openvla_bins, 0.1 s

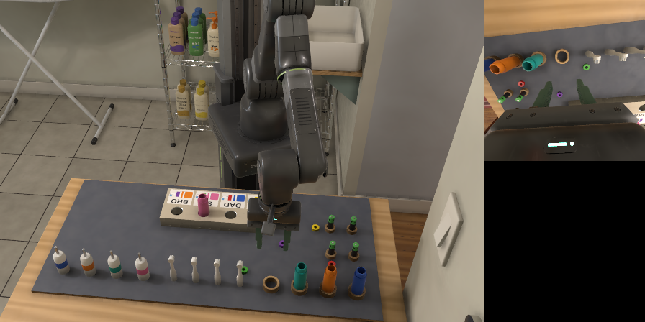R 69 185 1184, 1 75 66, -99 -6 8, 48. Base. Camera 1026, 0 -76 -65

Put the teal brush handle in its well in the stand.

141 133 119 128 128 128 111 128 128 128
